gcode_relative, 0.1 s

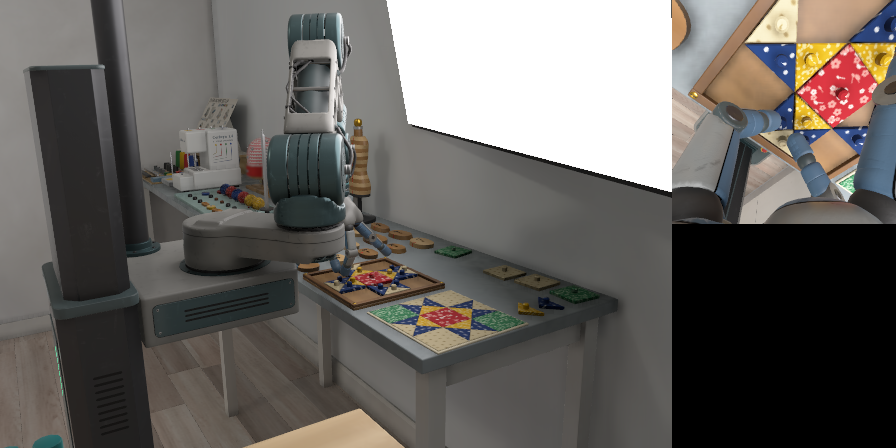R 369 153 47, -1 -7 -100, 0 -100 7, 17, tips 0 -18 157, 124 0 138, 0 18 158, -123 0 139. Base. Camera -245 -963 465, 46 85 -24, 87 -48 -3

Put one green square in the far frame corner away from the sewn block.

G91 G1 X13.9 Y2.2 Z5.3 A-1.2 B0.1 C3.0 S16.7
